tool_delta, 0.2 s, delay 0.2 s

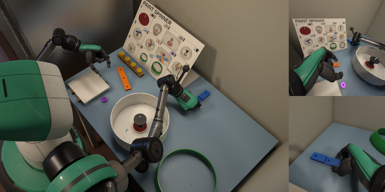R 253 1075 643, 38 87 32, 65 0 -76, 14, tips 15 26 124, 16 66 125, 6 43 68, -9 40 61, -21 40 55. L -181 903 717, 38 76 -52, -82 1 -58, 27, tips 15 -18 124, 15 -76 126, 6 -44 74, -10 -40 66, -21 -39 60. Base. Camera 1096, 1 85 53, 100 -1 0

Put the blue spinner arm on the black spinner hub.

R512500479500500500486t500509498i501491498m500501496r499500497l500501497 L500500500500500500499t500500500i500500500m500500500r500500500l500500500 B500500500
